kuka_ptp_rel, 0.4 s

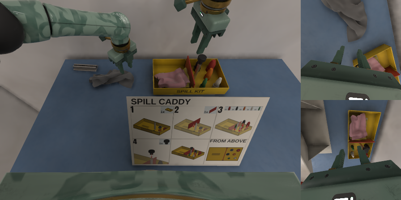R joints 116 32 -109 95 -107 93 -74, 508 -156 316, 14 0 -99, 96 26 14, 39. L joints 98 13 -119 66 120 -75 -60, 574 112 148, 11 3 -99, 73 -68 6, 39. Torso joints 423. Base. Head 0 57. Camera 110 0 596, 54 0 -84, 0 -100 0

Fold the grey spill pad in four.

R: PTP_REL {A1 2.94, A2 3.25, A3 -0.80, A4 1.55, A5 1.22, A6 1.88, A7 -8.33}
L: PTP_REL {A1 -7.18, A2 -2.85, A3 1.86, A4 -7.93, A5 -3.82, A6 0.76, A7 -15.69}
